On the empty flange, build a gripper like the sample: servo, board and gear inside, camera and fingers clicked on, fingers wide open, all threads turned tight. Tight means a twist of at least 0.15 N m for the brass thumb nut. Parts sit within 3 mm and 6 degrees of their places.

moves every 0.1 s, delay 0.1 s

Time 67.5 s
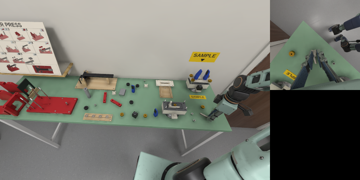C550 R613654326500600499441500419010e590518274

hold
hold
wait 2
R501498500
R500489500
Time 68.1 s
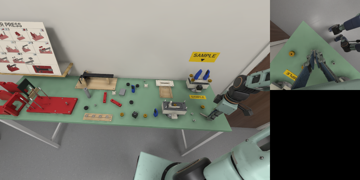C550 R613654326500600499441500419007e590518274

R500478500
R500464500
R499453500
R493449501500497501500
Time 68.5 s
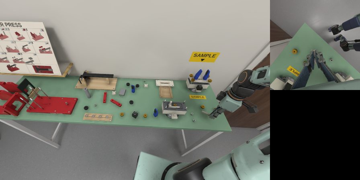C551 R613645326501600500441500419007e585514270

R485453504500494501500
R472466509500490500500
R459480511499486500500
R451491513499483501500
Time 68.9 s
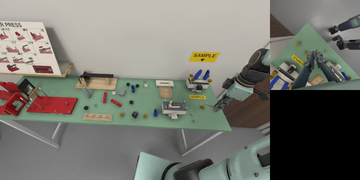C550 R606625328501600500448501415007e573506263

R448497514500482501500
R449500514500482501500
R449501514500482500500
R454504513500483500500
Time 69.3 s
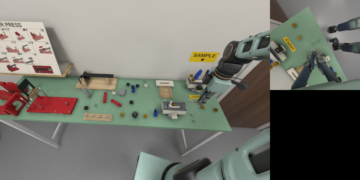C550 R581623334501600499476500403007e563503265

R461509510500486501500
R476516507500491501500e511505511
R489519504501496501500
R496513501
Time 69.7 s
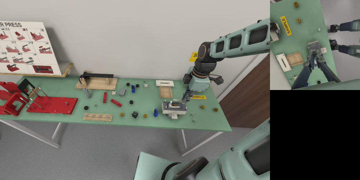C550 R568627338502600499493499400007e564504268

hold
R500499500500500500500
hold
hold
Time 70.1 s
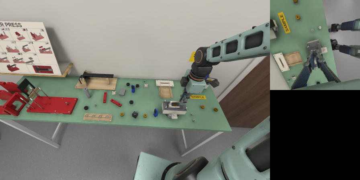C550 R567630338500600500494500400007e566505270

R501502500
R501503501
R500504501
R500504501
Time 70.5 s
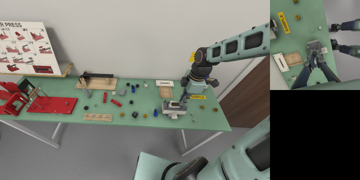C550 R567631338500600500494500400007e567506271

R500505500
R500505500
R500504499
R500502498
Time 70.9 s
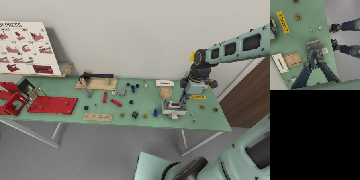C550 R567633338500600500494500400007e568506272

R500502499
R500502500
R500503500
R500503500
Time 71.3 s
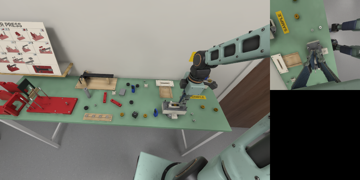C551 R567634338500600500494500400007e568507272

R500503500
R500502500
R500503500
R499504500
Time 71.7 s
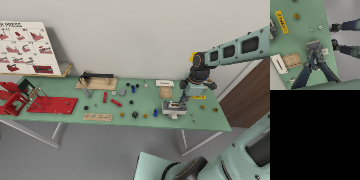C550 R567635338500600500494500400007e569507272

R499503500
R500500500
hold
hold
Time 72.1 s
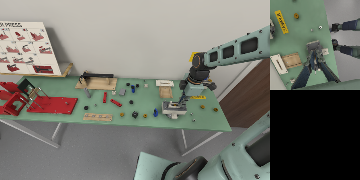C551 R567635338501600500494500400007e569507273

hold
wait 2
R500500500500500500517
hold
hold
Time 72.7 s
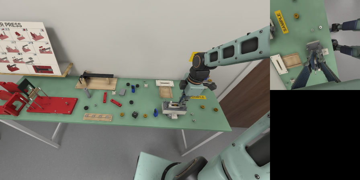C550 R567635338500600500494500400015e569507273

hold
hold
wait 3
R502490499500499500500
R506480498
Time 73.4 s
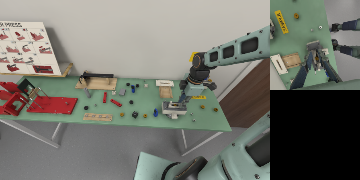C551 R567635338500600500494500400024e568507272

R520479496500497500500
R534486495500495500500
R542498494500494500500
R543510492500493500500
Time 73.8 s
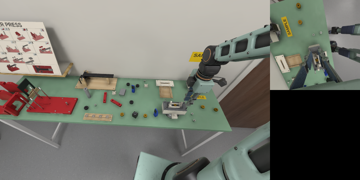C550 R575628337501600500498500400024e568505267

R533525494499495500500
R520535497500497500500
R507534499
R501526499
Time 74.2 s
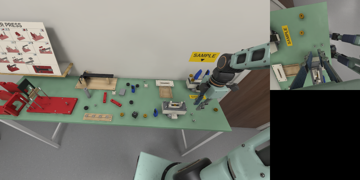C551 R589637334500600499506500400024e578510269

R499514500500500499500
hold
hold
hold
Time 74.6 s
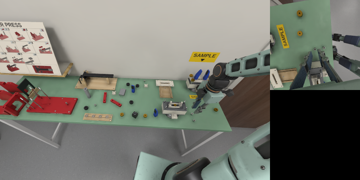C550 R590644334500600499506499400024e582512273

R500508500500500500503
R500516500500500500503
R500521500
R500521500
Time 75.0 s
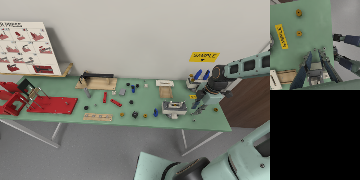C550 R590648334500600499506499400027e583514275

R500519500
R500516500
R500509500
hold
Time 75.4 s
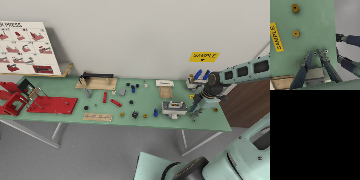C551 R590657334500600499507499400027e586518280

hold
R500500500500500500473
hold
hold
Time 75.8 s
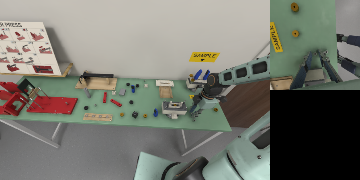C550 R590657334500600500507500400020e586518280

hold
hold
hold
hold
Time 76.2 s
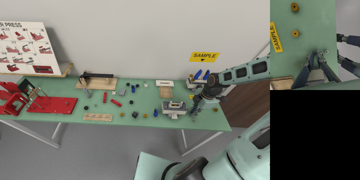C550 R590657334500600500507500400011e586518280

hold
R499498500
R499489500
R500478500
R501465500
R500454500
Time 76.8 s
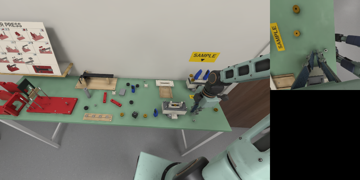C550 R590650334500600500506500400011e583514275

R498448500
R495448500
R484456500499498500500
R470468500499497500500
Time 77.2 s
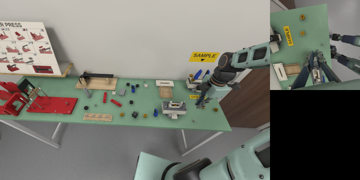C550 R588628334501600500507500400011e570505265

R458484501500496501500
R450497500500496501500
R446505500500495501500
R447507500499495501500
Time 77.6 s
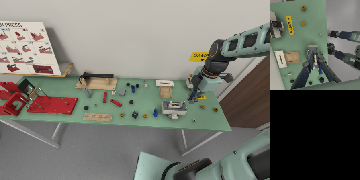C550 R569622334501600500513500401011e559502263

R451507500500496501500e495500505
R456507500500496501500
R468511499500497501500
R482513501
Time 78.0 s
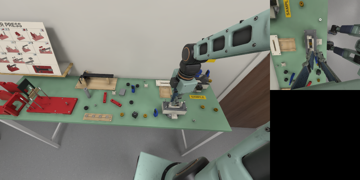C550 R548626334501600499519499402011e558502266

R493509501
R498503500
hold
hold
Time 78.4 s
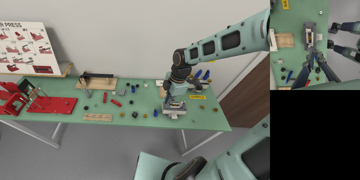C550 R545629334500600500520500402011e559503268

R500501500
R500503500
R500505500500499500500
R501505500
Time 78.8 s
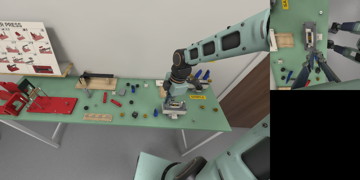C550 R545630334500600500520500402011e560503269

R501505500
R500506500
R499506500
R500505500
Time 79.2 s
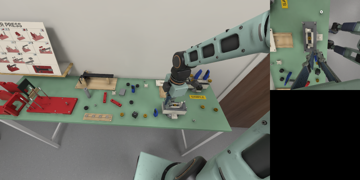C550 R545632334500600499520499402011e561504271

R500505500
R500506500
R500506500
R500506500
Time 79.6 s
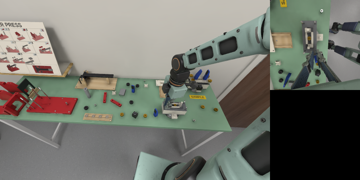C550 R545635334500600499520499402011e562505272

R500505500
R500505500
R500506500
R500506500
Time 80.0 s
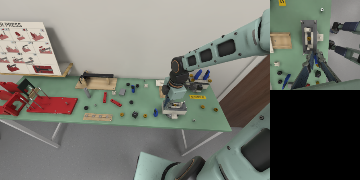C550 R545637334500600500520500402011e564506274

R500505500
R500503500
hold
R500500500
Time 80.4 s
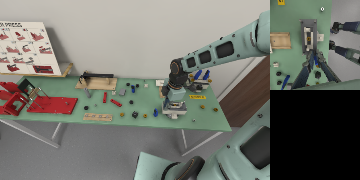C550 R545638334500600500521500402011e564506275

hold
hold
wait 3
R500500500500500500517
hold
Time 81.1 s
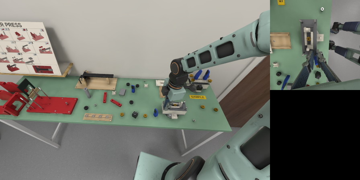C550 R545638334500600500521500402011e564506275

hold
hold
hold
hold
R500490500
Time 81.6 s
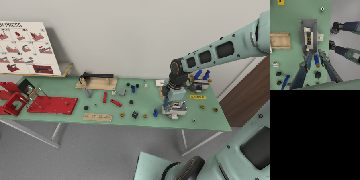C550 R545638334500600500521500402028e564506275

R500478500
R502468499500501500500
R506463498
R518472496500504500500
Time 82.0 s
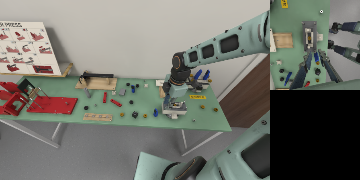C551 R546628334500600500520500402028e556502264

R531487492499506500500
R543499490499509500500
R549505488500510500500
R551507487500510500500
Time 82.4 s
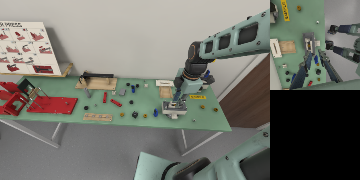C550 R561623330500600500509500400028e554501260

R550509487500510499500
R548515488500510499500
R542522489499509499500
R532531492499507499500
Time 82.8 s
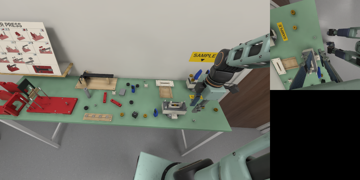C550 R580627325500600500496500400028e561502260

R519536496500504499500
R508533499
R502525499
R499513500
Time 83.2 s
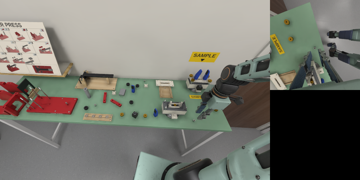C550 R589641323500600499489499401028e574507266

R499504500
hold
hold
R500508500500500500497
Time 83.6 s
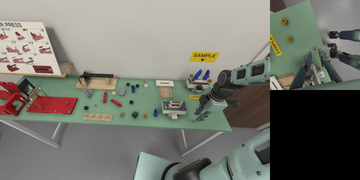C550 R589644323500600500489500401028e576508267

R500516501500500500497
R500521501
R500521500
R500519500
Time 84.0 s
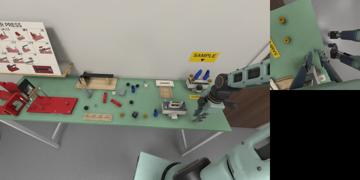C550 R589651323500600499489499401025e581512273

R500516500
R500509500
hold
hold
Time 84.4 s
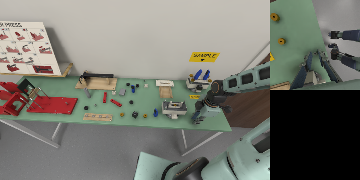C551 R589657323500600499489499401025e583514275

R500500500500500500475
hold
hold
hold
